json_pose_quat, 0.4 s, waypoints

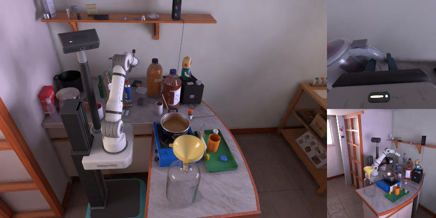R 130 782 1169, -26 87 -42, 97 24 -10, 30. Base. Camera 275 -935 2037, 8 77 -63, 100 -7 4
{"arm": {"position": [0.130, 0.782, 1.169], "rotation": [0.448, -0.542, -0.646, -0.295], "gripper": 0.030}, "base": [0.000, 0.000, 0.000]}

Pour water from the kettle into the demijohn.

{"arm": {"position": [0.192, 0.725, 1.241], "rotation": [0.459, -0.580, -0.603, -0.298], "gripper": 0.000}}
